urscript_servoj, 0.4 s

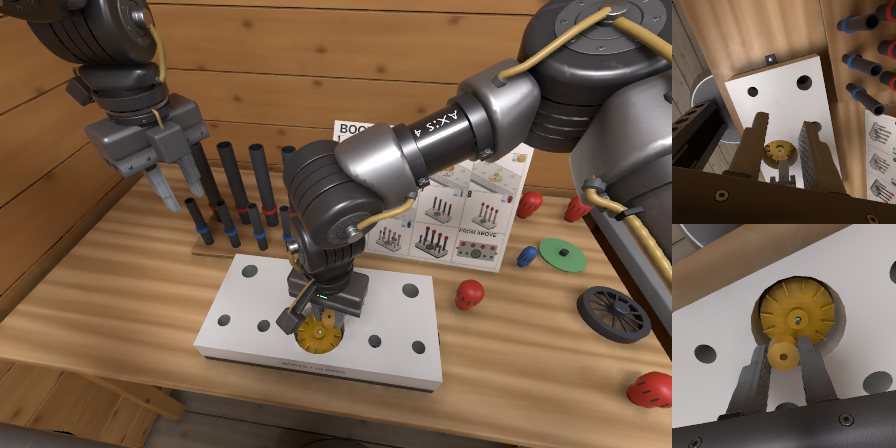R joints 111 -12 -107 112 -63 11 -136, 355 55 107, -1 0 -100, 19 98 0, 25. L joints 143 39 -117 125 -74 37 54, 411 270 307, 0 0 -100, 88 -47 0, 28. Torso joints 702. Base. Camera 129 12 579, 68 10 -73, 14 -99 0
servoj([1.9293, -0.2027, -1.8603, 1.9534, -1.1045, 0.2003, -2.3722]) # right
rq_move(196) # right
servoj([2.4968, 0.6744, -2.0423, 2.1858, -1.2911, 0.6497, 0.9400]) # left
rq_move(189) # left
set_torso([0.702])
set_base([0.000, 0.000, 0.0000])

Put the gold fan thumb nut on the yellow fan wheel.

servoj([1.9013, -0.2634, -1.8779, 1.8998, -1.0967, 0.1836, -2.4049]) # right
rq_move(255) # right
servoj([2.4962, 0.6731, -2.0416, 2.1857, -1.2903, 0.6498, 0.9414]) # left
set_base([0.000, 0.000, -0.0001])
